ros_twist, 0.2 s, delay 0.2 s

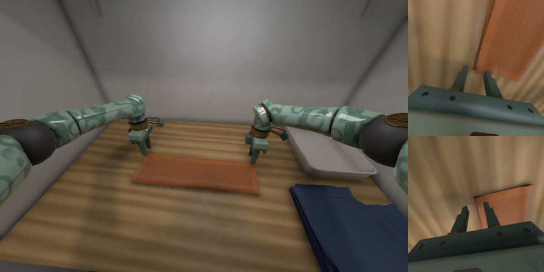R 607 -165 828, -8 1 -100, -100 2 8, 35. L 617 300 825, -8 0 -100, -100 2 8, 37. Base. Head 5 41. Camera 181 7 1308, 75 6 -66, 8 -100 0

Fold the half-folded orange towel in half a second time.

right_twist: {linear: {x: -0.015, y: -0.014, z: 0.056}, angular: {x: 0.00, y: -0.07, z: 0.01}}
right_gripper: {position: 0.037}
left_twist: {linear: {x: -0.019, y: 0.025, z: 0.059}, angular: {x: -0.01, y: -0.09, z: 0.00}}
left_gripper: {position: 0.037}
cmd_vel: {linear: {x: 0.000, y: 0.000}, angular: {z: 0.00}}
head: {pan: 0.00, tilt: 0.00}
